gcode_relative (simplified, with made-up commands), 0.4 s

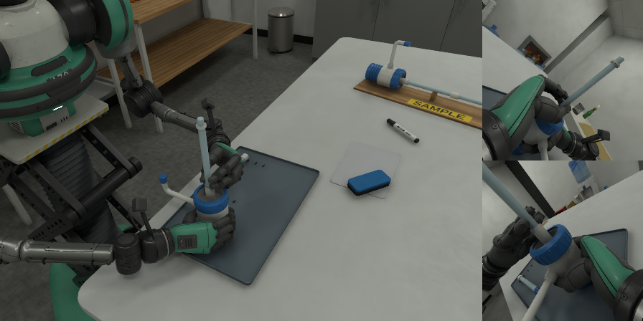R 490 34 51, -16 94 -28, 98 18 4, 41, tips 16 19 122, 21 77 124, 5 73 125, -11 79 122, -27 84 109. L 495 15 163, 7 -100 2, -99 -7 -14, 6, tips 20 -38 123, 25 -59 127, 8 -57 126, -10 -43 56, -22 -42 51. Base. Camera 857 -426 667, -42 66 -63, 86 51 -4

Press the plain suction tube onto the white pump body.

T1 G91 G1 X0.0 Y0.0 Z0.0 A0.0 B0.0 C0.0 S26.2
T2 G91 G1 X1.1 Y0.4 Z8.8 A-0.9 B1.2 C-0.2 S0.0
